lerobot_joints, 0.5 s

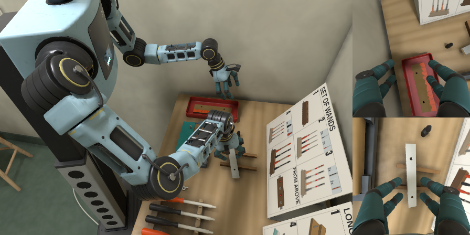R joints 34 26 -67 84 32 -64 63, 477 -92 66, 27 9 -96, 96 -13 26, 36, tips 18 -26 132, 19 26 131, -19 26 131, -19 -25 131. L joints 12 13 -15 90 17 -71 70, 544 189 131, 43 -14 -89, -53 -84 -12, 66, tips 19 41 131, 19 -41 131, -19 -41 131, -19 41 131. Torso joints 851. Base. Camera 275 -602 837, 1 69 -73, 99 -10 -7
{"right_j1.pos": 33.6, "right_j2.pos": 26.1, "right_j3.pos": -67.3, "right_j4.pos": 83.7, "right_j5.pos": 31.6, "right_j6.pos": -64.4, "right_j7.pos": 62.7, "right_grip.pos": 32, "right_thumb_x.pos": 18.1, "right_thumb_y.pos": -25.9, "right_thumb_z.pos": 131.6, "right_index_x.pos": 18.6, "right_index_y.pos": 25.9, "right_index_z.pos": 130.7, "right_middle_x.pos": -18.6, "right_middle_y.pos": 25.6, "right_middle_z.pos": 130.8, "right_ring_x.pos": -18.6, "right_ring_y.pos": -25.5, "right_ring_z.pos": 130.9, "left_j1.pos": 11.8, "left_j2.pos": 13.0, "left_j3.pos": -15.0, "left_j4.pos": 90.1, "left_j5.pos": 17.3, "left_j6.pos": -71.4, "left_j7.pos": 70.4, "left_grip.pos": 59, "left_thumb_x.pos": 18.6, "left_thumb_y.pos": 41.3, "left_thumb_z.pos": 130.8, "left_index_x.pos": 18.6, "left_index_y.pos": -40.8, "left_index_z.pos": 131.1, "left_middle_x.pos": -18.6, "left_middle_y.pos": -40.9, "left_middle_z.pos": 131.1, "left_ring_x.pos": -18.6, "left_ring_y.pos": 41.3, "left_ring_z.pos": 130.9, "t1.pos": 851.4, "forward.pos": 0.0, "left.pos": 0.0, "turn_left.pos": 0.0}

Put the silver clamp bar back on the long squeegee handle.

{"right_j1.pos": 42.3, "right_j2.pos": 8.4, "right_j3.pos": -66.8, "right_j4.pos": 50.5, "right_j5.pos": 44.2, "right_j6.pos": -70.1, "right_j7.pos": 46.9, "right_grip.pos": 32, "right_thumb_x.pos": 18.1, "right_thumb_y.pos": -25.4, "right_thumb_z.pos": 130.9, "right_index_x.pos": 18.6, "right_index_y.pos": 26.1, "right_index_z.pos": 130.7, "right_middle_x.pos": -18.6, "right_middle_y.pos": 25.7, "right_middle_z.pos": 130.8, "right_ring_x.pos": -18.6, "right_ring_y.pos": -25.7, "right_ring_z.pos": 130.8, "left_j1.pos": 11.6, "left_j2.pos": 13.0, "left_j3.pos": -15.0, "left_j4.pos": 90.4, "left_j5.pos": 17.3, "left_j6.pos": -71.5, "left_j7.pos": 70.4, "left_grip.pos": 59, "left_thumb_x.pos": 18.6, "left_thumb_y.pos": 41.3, "left_thumb_z.pos": 130.8, "left_index_x.pos": 18.6, "left_index_y.pos": -41.4, "left_index_z.pos": 131.1, "left_middle_x.pos": -18.6, "left_middle_y.pos": -41.4, "left_middle_z.pos": 131.1, "left_ring_x.pos": -18.6, "left_ring_y.pos": 41.6, "left_ring_z.pos": 130.9, "t1.pos": 851.4, "forward.pos": 0.0, "left.pos": 0.1, "turn_left.pos": 0.0}
